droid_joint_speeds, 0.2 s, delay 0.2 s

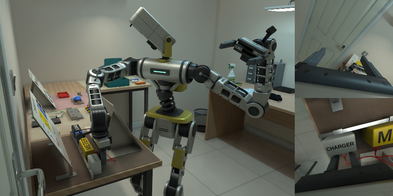R joints 86 9 -113 57 -77 70 79, 533 -61 40, -4 1 -100, -53 -85 1, 30. L joints 11 62 63 120 -79 83 22, 339 405 514, 91 -41 -11, -34 -85 40, 110. Torso joints 426. Base. Camera 1191 522 581, -84 -46 -28, -49 87 2

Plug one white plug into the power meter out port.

[0.31, 0.34, 0.09, 0.60, 0.04, 0.20, -0.38, 0.73, 0.00, 0.01, -0.01, 0.00, 0.00, -0.01, 0.00, 0.00, 0.000, 0.000, 0.000, 0.00]
